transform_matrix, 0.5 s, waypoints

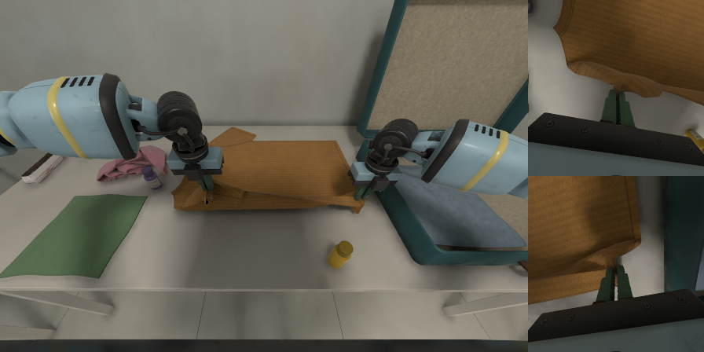R 532 -295 74, 0 -1 -100, 0 -100 1, 7. L 512 154 143, 8 0 -100, 2 -100 0, 3. Base. Head 0 46. Camera 197 0 505, 70 0 -72, 0 -100 0
right matrix: 1.000 -0.001 -0.004 0.532 -0.001 -1.000 -0.007 -0.295 -0.004 0.007 -1.000 0.074; gripper: 0.007
left matrix: 0.997 0.016 0.079 0.512 0.016 -1.000 0.003 0.154 0.079 -0.002 -0.997 0.143; gripper: 0.003
base: 0.000 0.000 0.000
head: 0.000 0.798

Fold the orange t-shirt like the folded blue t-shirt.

right matrix: 1.000 -0.002 -0.006 0.541 -0.002 -1.000 -0.007 -0.294 -0.006 0.007 -1.000 0.076; gripper: 0.008
left matrix: 0.995 0.017 0.096 0.532 0.017 -1.000 0.002 0.154 0.096 -0.001 -0.995 0.147; gripper: 0.001
